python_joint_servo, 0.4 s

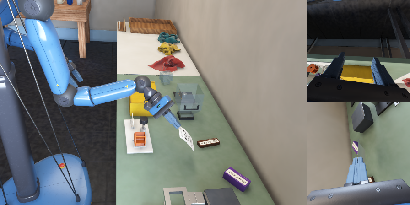R joints 15 4 103 -38 -63 -72, 552 -471 195, 48 -70 -53, -63 14 -76, 0. L joints -29 -53 137 0 -49 1, 227 135 105, 49 -27 -83, 48 88 0, 66. Torso joints 746. Base. Camera 103 -1212 837, 35 77 -54, 93 -36 9
right.servo_j([0.264, 0.076, 1.804, -0.669, -1.096, -1.260])
right.gripper.move(0.000)
left.servo_j([-0.512, -0.933, 2.384, -0.007, -0.851, 0.013])
left.gripper.move(0.066)
torso.move(0.746)
base.move(0.000, 0.000, 0.000)

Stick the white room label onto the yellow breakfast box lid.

right.servo_j([-0.055, 0.043, 1.837, -0.869, -1.293, -0.992])
left.servo_j([-0.511, -0.933, 2.383, -0.006, -0.851, 0.011])
